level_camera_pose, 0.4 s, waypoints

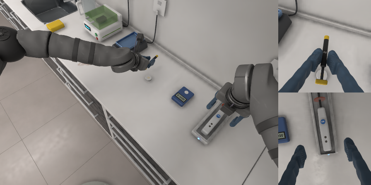R 311 536 275, 18 97 18, 70 0 -72, 80. L 65 586 580, 48 63 61, 79 0 -62, 10. Camera 1571, 2 83 56, 100 -2 0
R578634319518597518570500428080 L516647395548563561579500438010

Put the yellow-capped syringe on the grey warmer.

L495647433543562566584500446000
